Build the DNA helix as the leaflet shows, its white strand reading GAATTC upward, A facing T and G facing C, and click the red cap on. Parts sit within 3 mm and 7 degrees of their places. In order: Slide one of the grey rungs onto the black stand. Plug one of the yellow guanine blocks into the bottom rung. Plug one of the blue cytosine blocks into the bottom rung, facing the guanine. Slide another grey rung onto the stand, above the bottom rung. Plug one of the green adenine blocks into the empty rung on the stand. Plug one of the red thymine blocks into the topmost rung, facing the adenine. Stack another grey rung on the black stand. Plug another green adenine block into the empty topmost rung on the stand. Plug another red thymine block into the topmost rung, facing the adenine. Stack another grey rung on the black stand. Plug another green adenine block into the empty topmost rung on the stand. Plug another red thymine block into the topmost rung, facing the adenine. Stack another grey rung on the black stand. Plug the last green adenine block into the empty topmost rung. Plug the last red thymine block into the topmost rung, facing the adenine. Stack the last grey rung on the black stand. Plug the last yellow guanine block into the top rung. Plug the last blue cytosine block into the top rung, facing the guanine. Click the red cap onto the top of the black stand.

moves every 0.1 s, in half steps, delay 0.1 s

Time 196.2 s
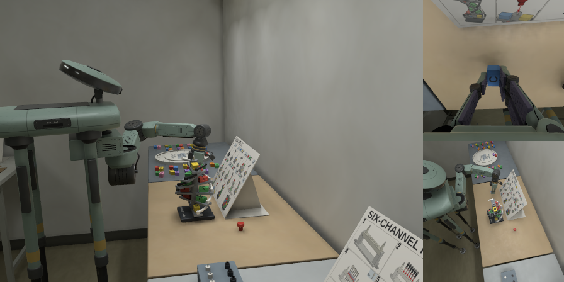C512 R472645697480598498509500400023e398589724

hold
R499484492500494502500
R500464480500484502500
R500444462500472502500
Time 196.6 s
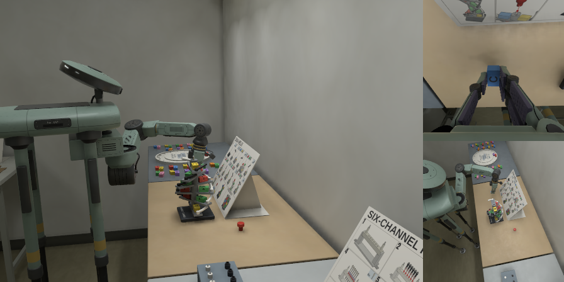C512 R472643696479598497513500401023e399588724

R500432448498462502500
R503420435498452504500
R504414431496446504500e516464482
R504406429496442504500e519478488
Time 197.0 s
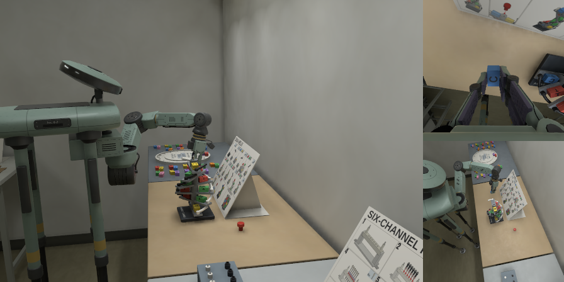C512 R473625682479597489547500412023e401576719

R506404433496442504500e521486492
R509404437498444502500e525488491
R509406439498442502500e529492493
R509410435498438500500e531492492
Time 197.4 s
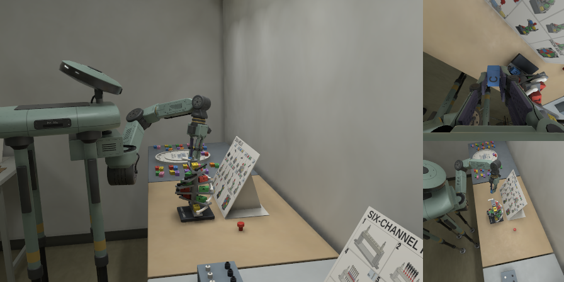C512 R474607670484597481576500435023e405573717

R508420429500434500500e531490490
R505440417504428500500e529486487
R500462407504428500500e526482485
R494484408504434500500e524484485
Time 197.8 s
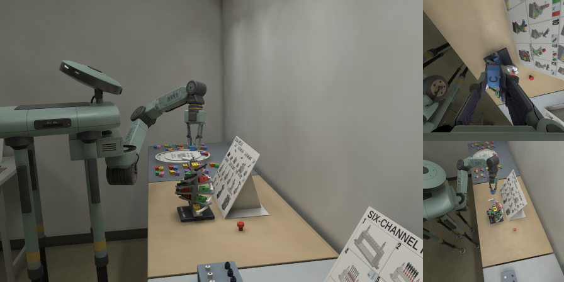C512 R476592653495597477598501480023e411570715

R491500421504444500500e525488487
R493510442502458500500e521496492
R496514460502472500500e511494493
R498510480500486500500
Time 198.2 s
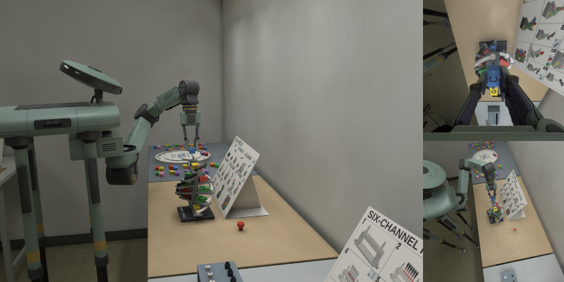C512 R474592638503598480599500517023e416567712

hold
hold
hold
R502516500500502500500
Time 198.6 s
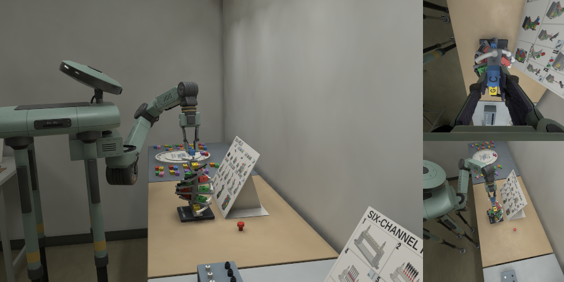C512 R474592636504598480598500521023e416566711

R502530500498502498500
R502534502498502498500
R502530502
R500522500
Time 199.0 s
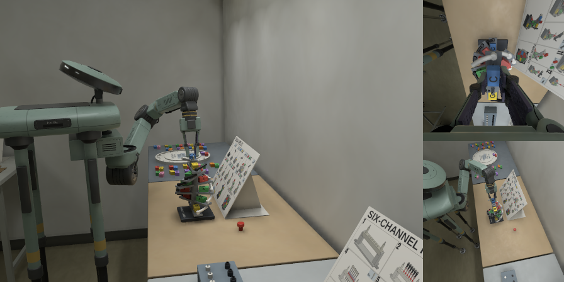C512 R475598636505598479598500519023e416569713

R500514500
R500510500
R500510500
R500508500
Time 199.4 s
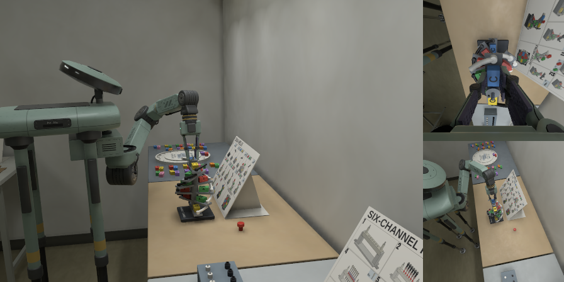C512 R475601636505598479598500519023e416570714

R500506502
hold
hold
hold
R500500500500500500512
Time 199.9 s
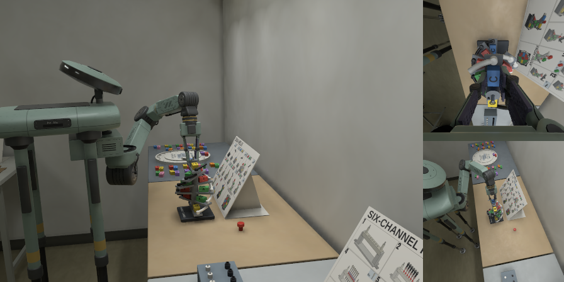C512 R475603636505598479598500519023e415571714

hold
hold
hold
R500488500
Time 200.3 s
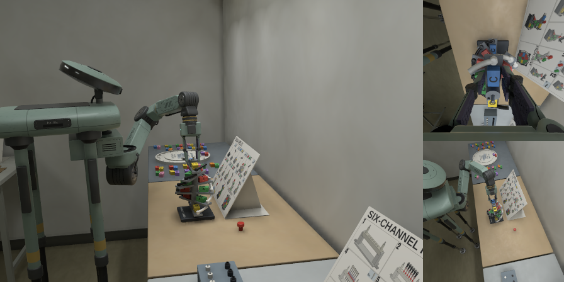C512 R475603636505598479598500519035e415571714

R500470500
R509450493500506500507e521484486
R526438481500514500500e545478473
R550448462498524500500e572476460
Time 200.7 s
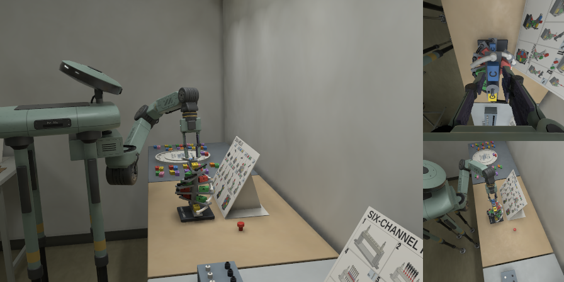C512 R475596636504598479598499518035e417568712

R576470441498538500500e601484446
R590492427498546500500e634514441
R592510421498548500500e641536434
R585526418496548500500e625536428
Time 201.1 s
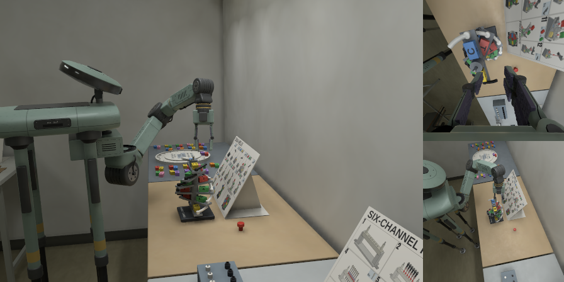C512 R490589625498597477600500492042e438566702

R575542415496546498500e601532428
R563558414498540498500e585534432
R553576418498534498500
R546590424498528498500
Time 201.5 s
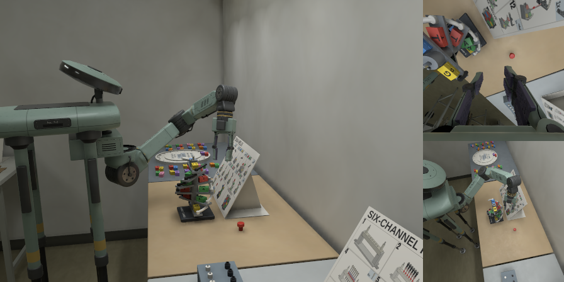C512 R506597607489597478592501460042e462574686

R541598435500520498500
R540604445500512496500
R537610456500508496500
R530612466500506498500
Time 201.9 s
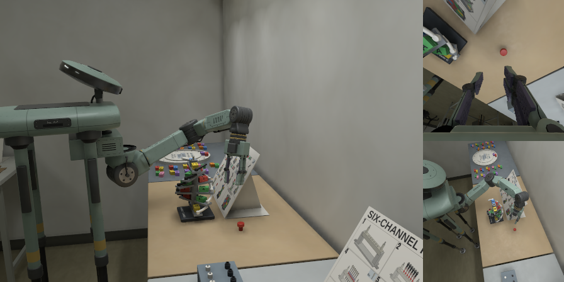C512 R516617593486597479584501445042e474583676

R521606475500504498500e525556489
R512586485500502498500
R505564493
R502540498
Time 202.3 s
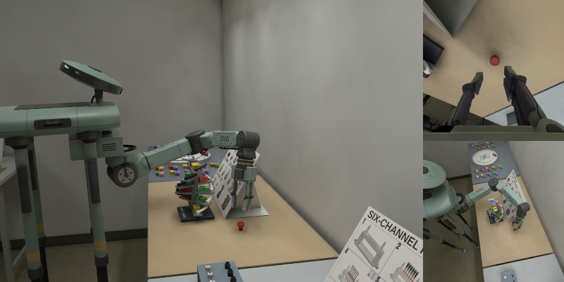C512 R521639587486597480582500442042e479594673

R500518500
hold
hold
R502514502
